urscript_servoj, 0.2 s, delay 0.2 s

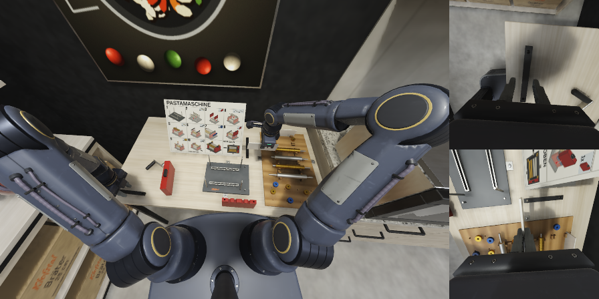R joints 9 27 16 107 -38 48 -53, 464 -214 1012, 11 0 -99, 98 -14 11, 3. L joints 19 30 -30 112 1 27 36, 323 451 896, 0 0 -100, 99 -16 0, 36. Torso joints 592. Base. Head -3 55. Camera 45 -4 1595, 57 -3 -82, -6 -100 0
servoj([0.1657, 0.4695, 0.2730, 1.8661, -0.6622, 0.8390, -0.9236]) # right
rq_move(248) # right
servoj([0.3255, 0.5270, -0.5313, 1.9615, 0.0145, 0.4695, 0.6370]) # left
rq_move(171) # left
set_torso([0.592])
set_base([0.000, 0.000, 0.0000])
set_head([-0.0596, 0.9586])

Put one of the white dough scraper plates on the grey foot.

servoj([-0.0621, 0.3885, 0.3092, 2.0356, -0.6982, 0.8154, -0.6041]) # right
rq_move(255) # right
set_head([-0.0580, 0.9581])
